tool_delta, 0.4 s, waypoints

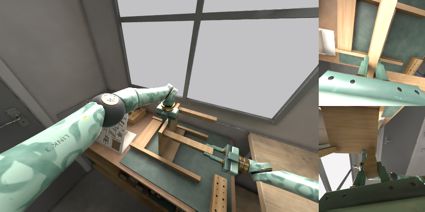R 228 470 282, -89 -1 46, -44 26 -86, 32. L 43 458 440, -1 100 0, 89 0 -46, 20. Base. Head 3 36. Camera 733, 0 59 81, 100 0 0

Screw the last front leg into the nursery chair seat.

R504502499500501533469 L500501500500500501480 B500500500
